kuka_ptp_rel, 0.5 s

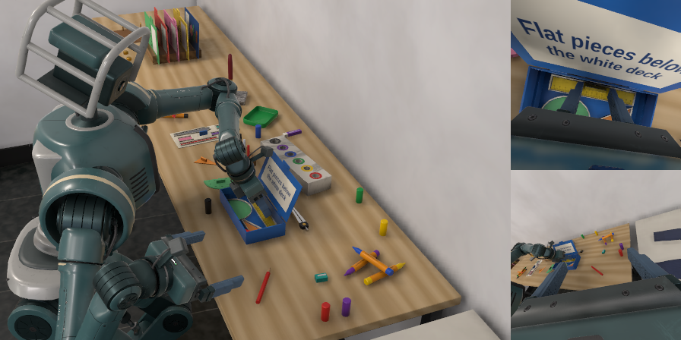R joints -8 43 68 133 -67 89 -3, 305 -352 263, 73 62 -29, 58 -78 -23, 110. L joints 80 37 -90 126 -124 97 107, 412 130 27, 40 13 -91, 33 -94 1, 46. Torso joints 252. Base. Camera 343 -1237 1020, 3 84 -54, 100 -4 0

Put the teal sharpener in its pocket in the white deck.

R: PTP_REL {A1 0.03, A2 0.12, A3 -0.06, A4 0.02, A5 -0.02, A6 -0.06, A7 0.11}
L: PTP_REL {A1 6.43, A2 -7.36, A3 4.11, A4 -3.39, A5 7.61, A6 -4.45, A7 -19.72}
L: GRIP(42.8)
